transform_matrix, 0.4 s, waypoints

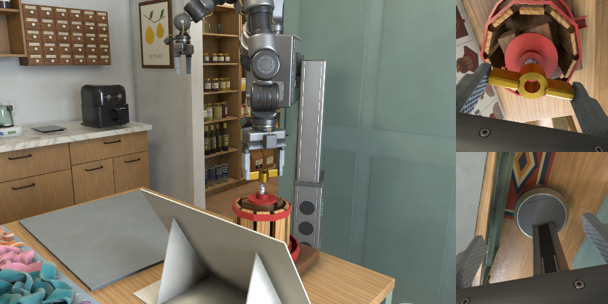R 448 -10 521, 0 0 -100, 0 -100 0, 110. L -34 630 266, 0 0 -100, -79 -62 0, 90. Base. Camera -219 1647 563, 26 -94 -22, -96 -27 0
right matrix: 1.000 0.001 0.003 0.448 0.001 -1.000 0.000 -0.010 0.003 0.000 -1.000 0.521; gripper: 0.110
left matrix: 0.616 -0.788 0.000 -0.034 -0.788 -0.616 0.000 0.630 0.000 0.000 -1.000 0.266; gripper: 0.090
base: 0.000 0.000 0.000

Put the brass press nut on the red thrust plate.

right matrix: 1.000 0.001 0.002 0.448 0.001 -1.000 0.000 -0.009 0.002 0.000 -1.000 0.521
left matrix: 0.625 -0.781 -0.002 -0.033 -0.781 -0.625 -0.001 0.631 0.000 0.002 -1.000 0.258; gripper: 0.080
